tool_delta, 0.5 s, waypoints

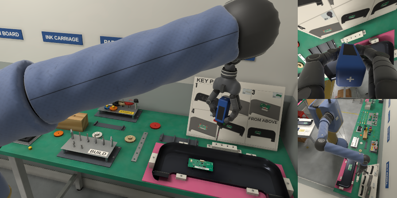R 327 500 848, 0 100 -3, 78 -2 -63, 36, tips 0 -28 176, 15 30 178, -15 30 178. Base. Camera 680, 1 45 89, 100 -2 0

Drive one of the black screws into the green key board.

R501499505500501500485t500526490i500476492m500477493
